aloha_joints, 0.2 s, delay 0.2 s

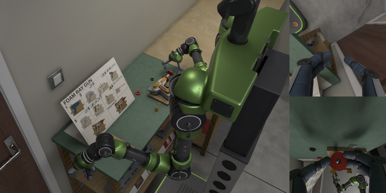R joints 50 17 78 60 -100 144, 446 -429 46, -7 71 -71, -98 -17 -7, 30, tips 0 -24 129, 12 19 129, -12 26 131. L joints 32 -8 131 -14 -71 -156, 420 457 137, 23 11 -97, 55 80 22, 30, tips 0 24 146, 12 -24 146, -12 -23 146. Torso joints 668. Base. Camera -106 829 1281, 34 -59 -73, -85 -53 3
[0.563, -0.143, 2.285, -0.240, -1.238, -2.731, 0.24, 0.000, 0.024, 0.146, 0.012, -0.024, 0.146, -0.012, -0.023, 0.146, 0.881, 0.291, 1.354, 1.056, -1.737, 2.508, 0.24, 0.000, -0.024, 0.129, 0.012, 0.019, 0.129, -0.012, 0.026, 0.131, 0.668, 0.000, 0.000, 0.000]

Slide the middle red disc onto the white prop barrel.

[0.562, -0.143, 2.284, -0.242, -1.238, -2.730, 0.24, 0.000, 0.024, 0.146, 0.012, -0.024, 0.147, -0.012, -0.023, 0.146, 0.898, 0.322, 1.241, 1.116, -1.742, 2.513, 0.12, 0.000, -0.021, 0.128, 0.012, 0.019, 0.129, -0.012, 0.019, 0.129, 0.668, 0.000, 0.000, 0.000]
